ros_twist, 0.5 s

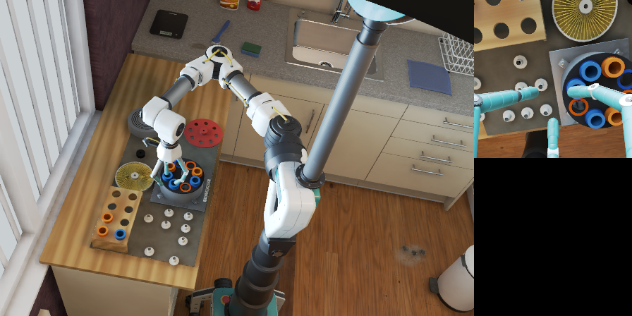R 382 -215 185, -1 0 -100, -76 -65 1, 47, tips 0 -29 199, 26 15 199, -26 15 199. Base. Camera 387 828 1610, -14 -62 -77, -99 5 14

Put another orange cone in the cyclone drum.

twist: {linear: {x: 0.197, y: 0.099, z: -0.057}, angular: {x: 0.01, y: 0.00, z: 0.15}}
gripper: {position: 0.046}
thumb: {thumb_x: 0.000, thumb_y: 0.000, thumb_z: 0.000}
index: {index_x: 0.000, index_y: 0.000, index_z: 0.000}
middle: {middle_x: 0.000, middle_y: 0.000, middle_z: 0.000}
cmd_vel: {linear: {x: 0.000, y: 0.000}, angular: {z: 0.000}}
